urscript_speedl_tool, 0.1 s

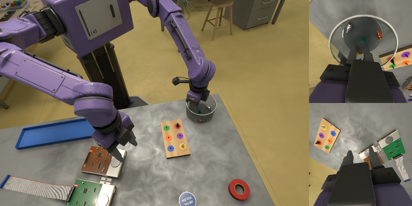R -134 479 228, 12 99 -8, -59 0 -81, 50. L 111 615 477, -5 100 2, -52 0 -86, 25. Camera 643, -8 76 64, 99 10 0

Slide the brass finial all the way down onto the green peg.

speedl(in_tool([0.000, 0.000, 0.000, 0.00, 0.00, 0.00]), a=5) # right
rq_move(119) # right
speedl(in_tool([-0.016, 0.016, -0.166, 0.00, 0.00, 0.09]), a=5) # left
rq_move(255) # left
